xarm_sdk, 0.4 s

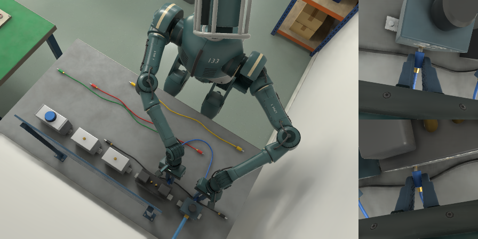R 578 164 53, 37 19 -91, 1 -98 -20, 14. L 577 310 52, 41 -18 -89, 0 -98 20, 14. Base. Camera 789 195 1392, -34 -11 -94, -53 84 9
right.set_servo_cartesian([578.2, 164.0, 52.6, -167.4, -21.2, -4.2])
right.set_gripper_position(105)
left.set_servo_cartesian([577.2, 310.4, 52.0, 167.3, -24.0, 5.0])
left.set_gripper_position(105)
base.move(0.0, 0.0, 0.0)

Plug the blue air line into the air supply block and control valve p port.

right.set_servo_cartesian([593.1, 163.5, 51.6, -167.5, -21.3, -4.3])
right.set_gripper_position(0)
left.set_servo_cartesian([591.6, 309.9, 53.1, 167.2, -24.3, 5.1])
left.set_gripper_position(0)
base.move(0.0, -0.1, 0.0)
